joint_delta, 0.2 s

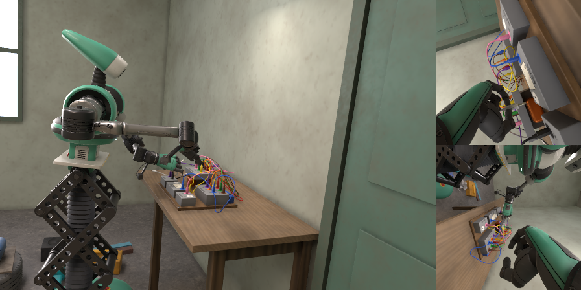R joints -37 87 39 97 -32 73 43, 437 -347 260, 61 40 -68, -46 88 11, 10, tips 17 30 106, 17 65 108, 6 43 74, -10 40 66, -21 39 60. L joints 36 33 -82 125 -38 -98 12, 411 95 120, 60 71 -37, -77 63 -4, 0, tips 17 -36 106, 21 -56 108, 6 -46 61, -10 -43 55, -22 -42 50. Torso joints 311. Base. Camera 263 -1630 545, 19 97 -16, 98 -18 9

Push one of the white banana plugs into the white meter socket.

R500500500500500500500501t500499500i500500499m500500500r500500499l500500500 L500500501501501500499499t501489494i500511493m500500501r500499500l500500501 B500500500
